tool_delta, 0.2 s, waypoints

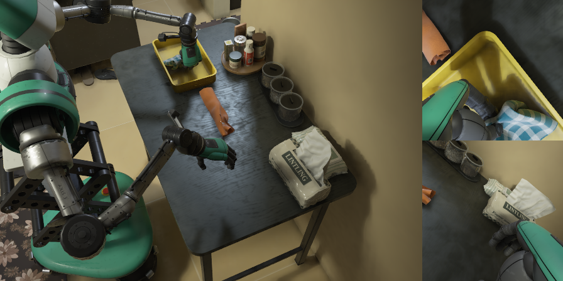R -11 991 686, 1 100 -1, 93 -1 36, 56, tips 15 12 124, 21 82 126, 4 82 125, -13 82 122, -28 85 109. L -136 1082 1257, -24 74 62, -28 -67 69, 0, tips 15 -36 124, 21 -51 126, 4 -52 125, -13 -48 122, -27 -49 110. Base. Camera 1127, -2 79 61, 100 2 0

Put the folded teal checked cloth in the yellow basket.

R499500499500500500499t500500500i500499500l500500500 L500495498500500500499t502481493i499512495m501505498r500500500l500499500 B500500500
